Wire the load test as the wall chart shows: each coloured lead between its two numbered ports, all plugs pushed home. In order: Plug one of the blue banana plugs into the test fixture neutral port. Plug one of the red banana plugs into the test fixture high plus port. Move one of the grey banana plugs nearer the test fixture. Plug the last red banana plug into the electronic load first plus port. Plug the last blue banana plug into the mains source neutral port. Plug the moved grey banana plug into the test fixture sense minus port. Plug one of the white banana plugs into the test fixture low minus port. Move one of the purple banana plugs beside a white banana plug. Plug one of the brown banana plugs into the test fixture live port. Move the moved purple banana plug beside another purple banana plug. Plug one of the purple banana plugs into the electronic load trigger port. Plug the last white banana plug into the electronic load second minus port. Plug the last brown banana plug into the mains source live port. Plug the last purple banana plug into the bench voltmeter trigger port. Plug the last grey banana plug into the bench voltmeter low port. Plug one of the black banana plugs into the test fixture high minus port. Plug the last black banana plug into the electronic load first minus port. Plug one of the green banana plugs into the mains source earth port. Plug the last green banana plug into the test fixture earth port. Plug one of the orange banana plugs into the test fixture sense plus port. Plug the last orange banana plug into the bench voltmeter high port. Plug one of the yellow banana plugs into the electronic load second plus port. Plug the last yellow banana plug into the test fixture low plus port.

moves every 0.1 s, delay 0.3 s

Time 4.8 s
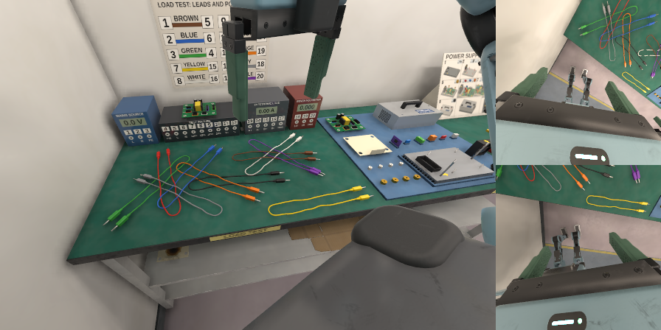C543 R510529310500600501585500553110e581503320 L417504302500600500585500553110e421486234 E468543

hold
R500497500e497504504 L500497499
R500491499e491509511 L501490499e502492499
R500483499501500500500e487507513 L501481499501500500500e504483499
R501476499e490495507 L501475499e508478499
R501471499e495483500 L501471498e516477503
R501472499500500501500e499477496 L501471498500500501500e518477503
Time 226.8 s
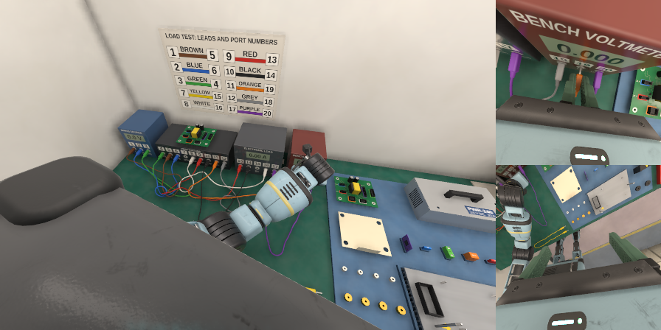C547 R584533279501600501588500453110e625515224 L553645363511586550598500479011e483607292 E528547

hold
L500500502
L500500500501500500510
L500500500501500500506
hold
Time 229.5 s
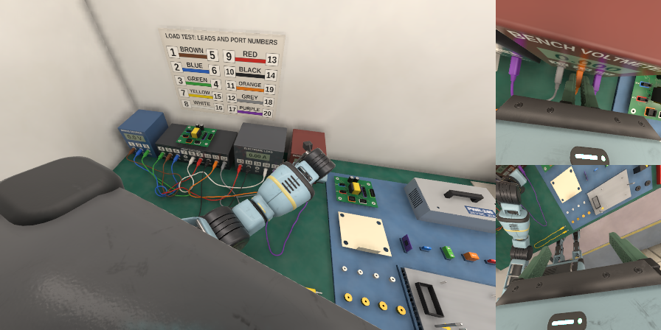C547 R584533279501600501588500453110e625515224 L553645364510588547598500479011e485605294 E528547

hold
hold
hold
L500500500500500500513
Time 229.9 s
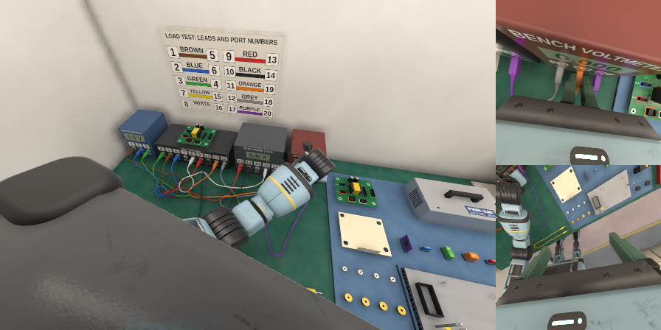C547 R584533279501600501588500453110e625515224 L553645364510588547598500479011e484605293 E528547

hold
hold
hold
L500497499
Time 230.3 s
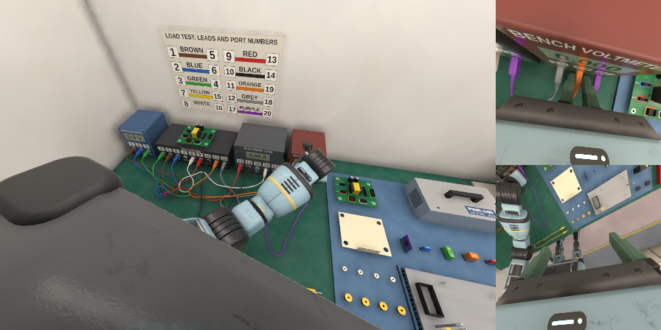C547 R584533279501600501588500453110e625515224 L553645364510588547598500479022e484605293 E528547

L500491497501501500500
L499485489501504500500
L496480473500511500500
L494482457500519500500
L493492448500525500500
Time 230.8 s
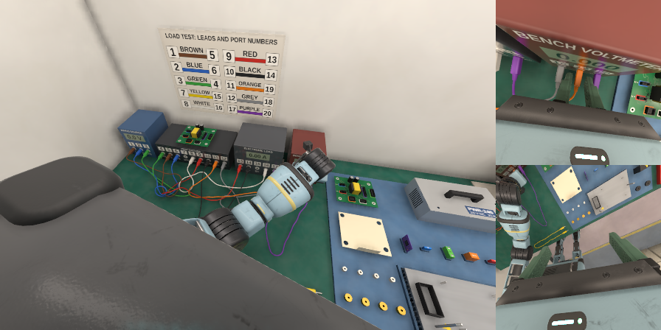C547 R584533279501600501588500453110e625515224 L553642363511587548597500477024e484607292 E528547

L493502444500529500500
L492506442500530501500
L493507442500530501500e465518484
L493506441500531500500e465515488
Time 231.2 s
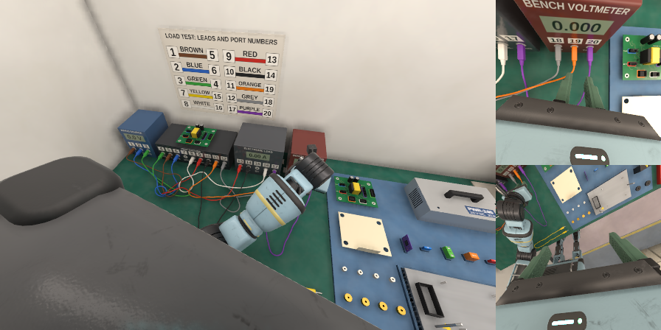C547 R584533279501600501588500453110e625515224 L550636347523587544589500455024e476615285 E528547

L492506441499531500500
L491507441499530501500
L491506441500530500500
L491506440499531500500
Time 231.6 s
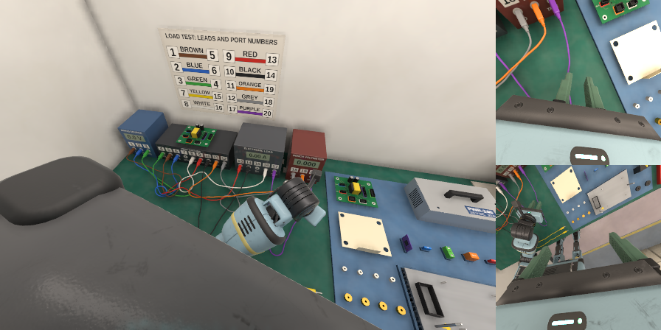C547 R584533279501600501588500453110e625515224 L547638323539587531561501421024e461623278 E528547

L491506441499530500500
L491506443500529500500
L491506448499527500500
L493504460499521501500
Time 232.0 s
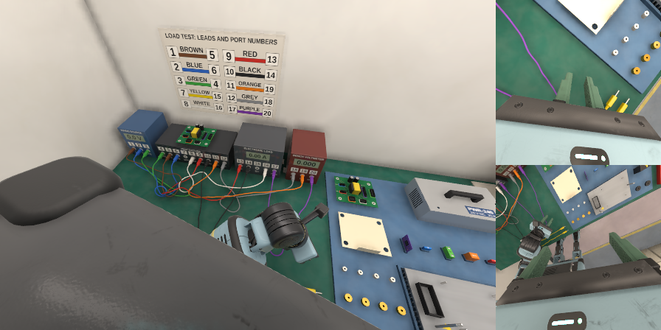C547 R584533278501600501588500453110e625515224 L542640294549587508516500401024e447627273 E528547

L496503475499513501500
L500503488500506500500
L502503496
hold
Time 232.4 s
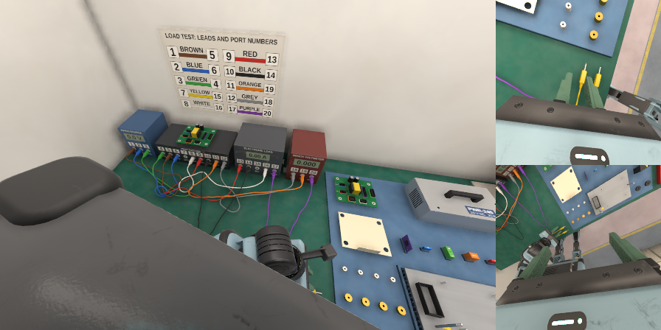C547 R584533278501600501588500453110e625515224 L539642276549587492484500401024e442627273 E528547

L501501500
hold
hold
L502503501500499500500
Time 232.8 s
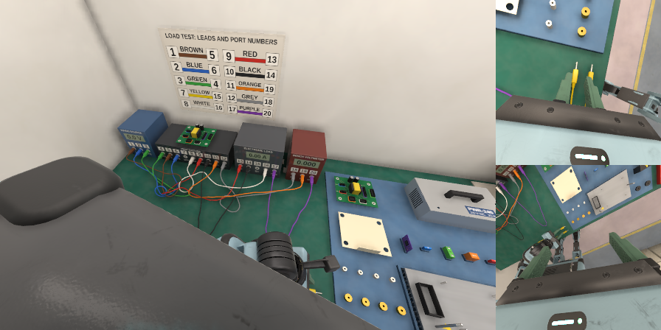C547 R584533278501600501588500453110e625515224 L539643273549587490478500402024e442627273 E528547

L503508501500498500500
L504514501500497500500
L504517502500497500500
L503517501500498500500
L501514500
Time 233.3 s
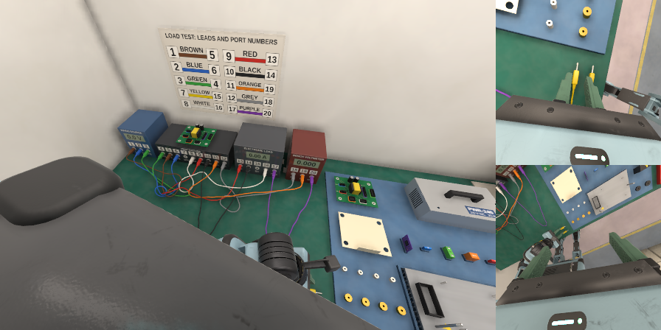C547 R584533278501600501588500453110e625515224 L540645273549587490480500402024e442627272 E528547

L500510500
L500505500
L500502500
hold
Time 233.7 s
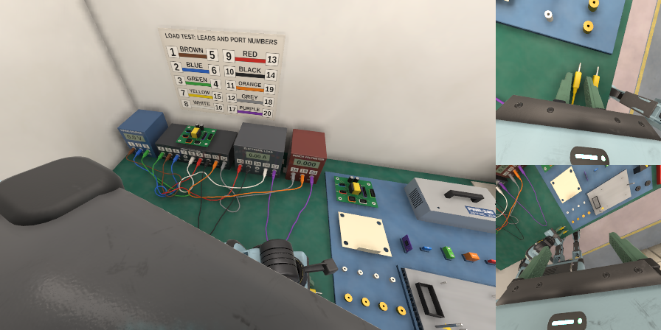C547 R584533278501600501588500453110e625515224 L541651274549587492483500402024e441628270 E528547

L500500500500500500487
hold
hold
hold
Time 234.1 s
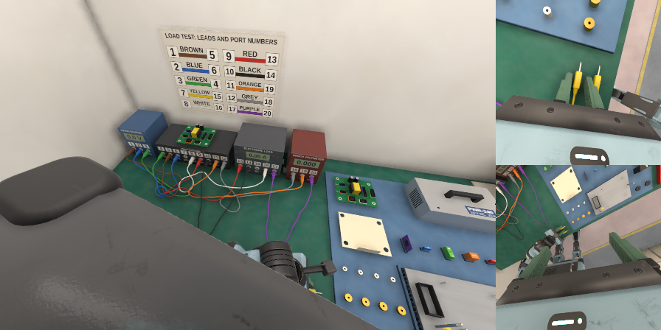C547 R584533278501600501588500453110e625515224 L542653274549587492483500402024e441628270 E528547

L500501500
L500503500
L500506500499500500494
L500506500499500500494
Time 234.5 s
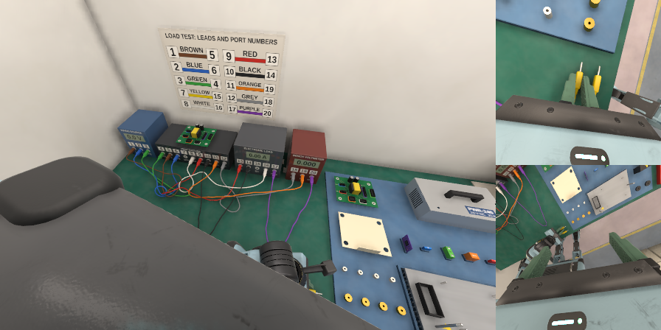C547 R584533278501600501588500453110e625515224 L542653274549587492483500402011e441628270 E528547

L500507500500500501494
hold
hold
hold
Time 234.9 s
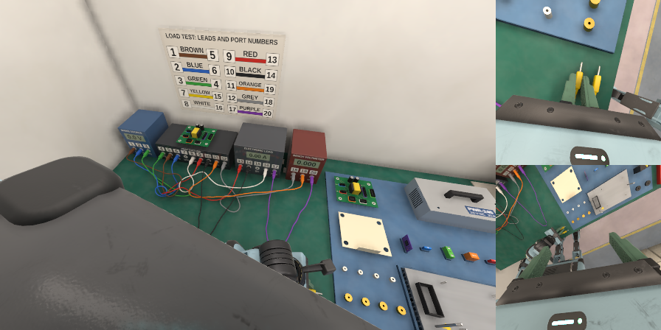C547 R584533279501600501588500453110e625515224 L542653274550586491482500402011e441628270 E528547

L500498501500499500500
L499488503500497500500
L496473513500491500500
L491465526501485500500
L485474544500478500500
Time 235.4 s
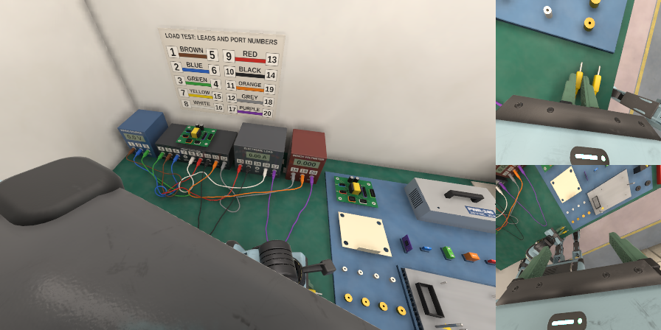C547 R584533278501600501588500453110e625515224 L541652274550586491484500401011e440628270 E528547

L479489559500472500500
L476497565500470500500e491500500
L475498566501470499500e495499500
L475497566501470500500
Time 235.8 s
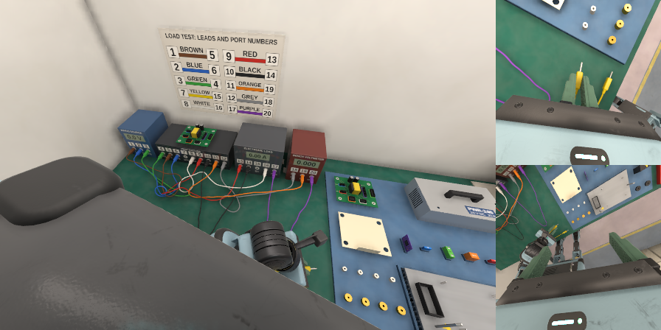C547 R584533278501600501588500453110e625515224 L537641288550586504510499400011e441628271 E528547

L474497566501470500500
L474497566501470500500
L473498565501469500500
L473497565501469499500
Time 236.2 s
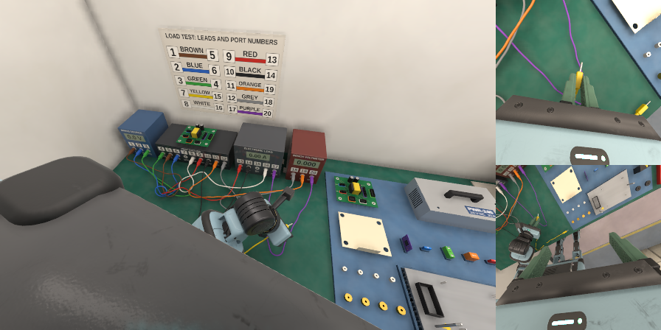C547 R584533279501600501588500453110e625515224 L526640316543586526551499414011e439627273 E528547

L473498564501470499500
L475500563501471500500
L478504557501473500500
L486512540501481500500
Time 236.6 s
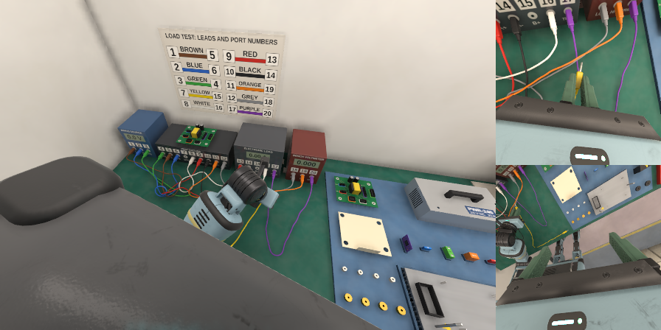C547 R584533279501600501588500453110e625515224 L513639348526586544587499450011e444625280 E528547

L494518523501489500500
L500513511
L502504505
L501500502
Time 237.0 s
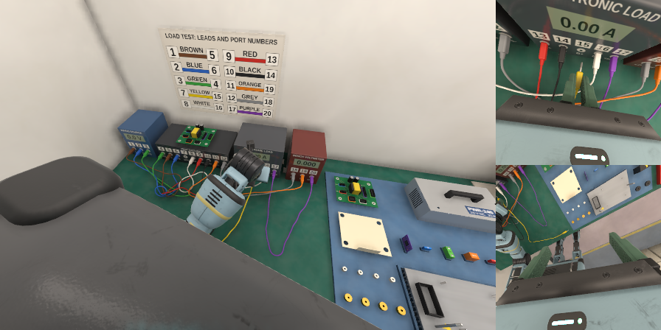C547 R584533279501600501588500453110e625515224 L507643364513586550597500476011e449623285 E528547

hold
hold
L502500503500499500500
L503500507
L503500509
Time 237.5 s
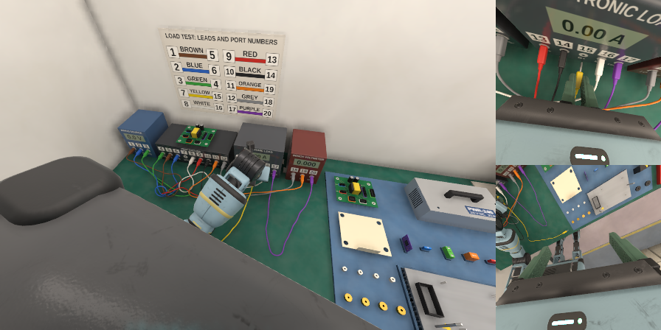C547 R584533279501600501588500453110e625515224 L507645367512586550598500478011e451623286 E528547

L502500509
L501500510
L501500510
L502500507
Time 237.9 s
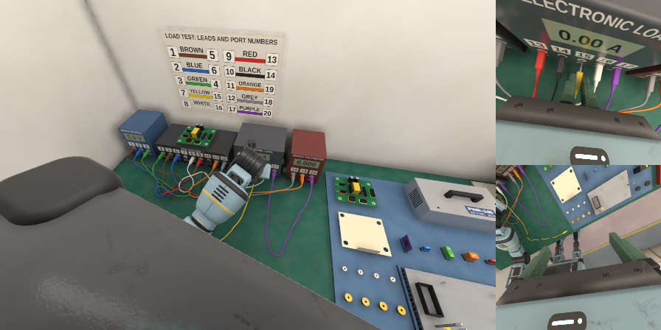C547 R584533279501600501588500453110e625515224 L508645370511586550598500479011e452622287 E528547

hold
hold
hold
L501500504
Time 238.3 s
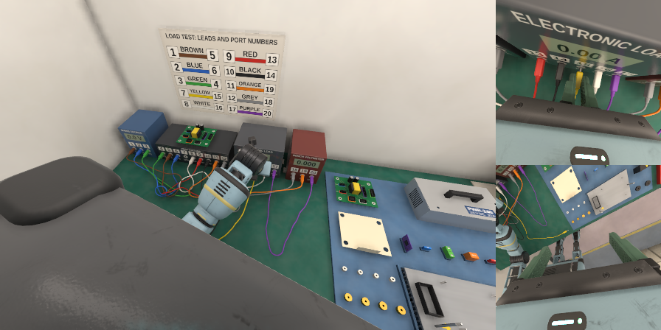C547 R584533279501600501588500453110e625515224 L508645373511586550598500479011e453620290 E528547

L502500507
L502500510
L503500512501500500500
L502500512
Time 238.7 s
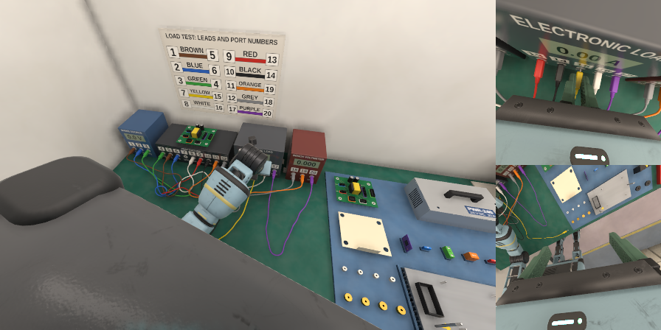C547 R584533279501600501588500453110e625515224 L509645373511586550598500479011e454620291 E528547

hold
L501500504
L500500501
L500500500
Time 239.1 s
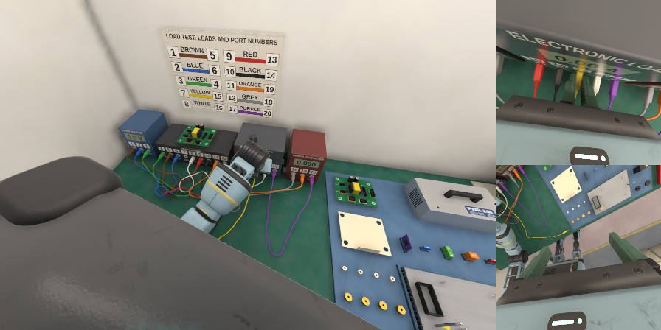C547 R584533279501600501588500453110e625515224 L509645375510587549598500479011e455619293 E528547

hold
hold
L500500501501500500513
hold
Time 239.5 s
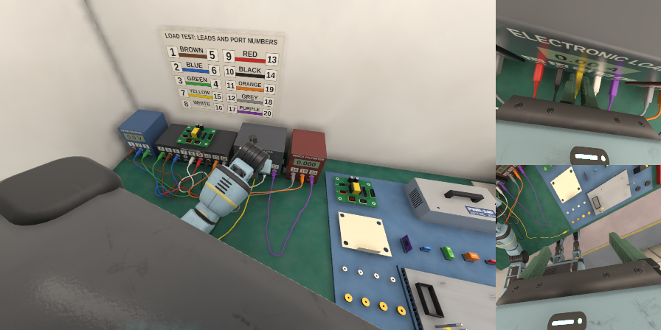C547 R584533279501600501588500453110e625515224 L509645374511586550598500479011e454619291 E528547

hold
L500501499
L500499499
L500494496500501500500
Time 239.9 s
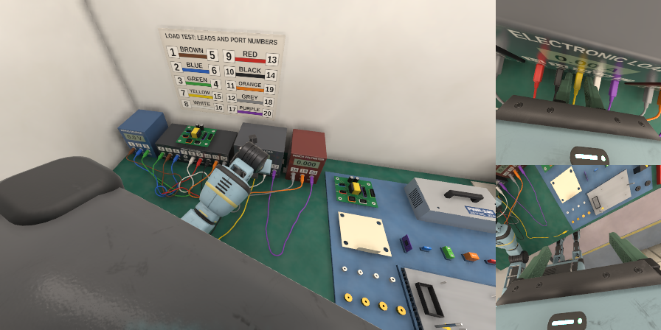C547 R584533279501600501588500453110e625515224 L509645375511586550598500479024e454619291 E528547

L500487490500502500500
L501481477500507500500
L505478463500513500500
L512487450499519500500
